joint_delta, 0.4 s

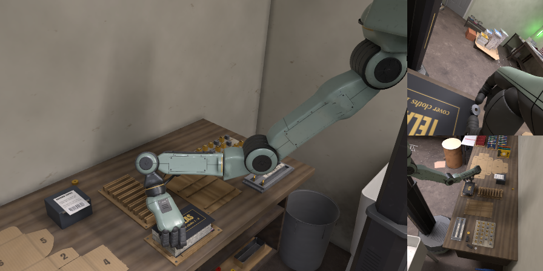R joints -55 38 51 33 -108 -117, 311 499 49, 0 0 -100, -100 6 0, 14, tips 23 33 129, 23 79 131, 8 52 89, -13 49 80. Torso joints 756. Base. Camera -426 928 899, 71 -51 -48, -57 -82 3

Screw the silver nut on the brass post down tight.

R500500500500500501491t500505500i501491500m500500500r500500500 B500500500
